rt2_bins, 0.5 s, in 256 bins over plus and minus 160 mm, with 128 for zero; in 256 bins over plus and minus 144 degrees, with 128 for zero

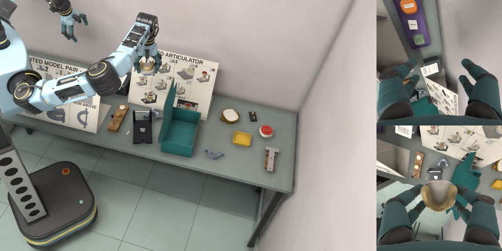R 543 -203 1186, 0 1 -100, 88 -48 0, 53, tips 19 -35 131, 19 35 131, -19 34 131, -19 -34 131. L 393 190 1169, 29 18 -94, 79 50 35, 82, tips 19 49 131, 19 -49 131, -19 -49 131, -19 50 131. Base. Camera -6 -1205 2193, 40 50 -77, 83 -55 8

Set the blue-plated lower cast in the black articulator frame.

0 115 114 69 128 128 128 167 128 128 128 129 128 128 129 128 128 128 128 128 128 128 128 128 128 128 67 128 128 128 128 128 128 128 128 128 128 128 128 128 128 128
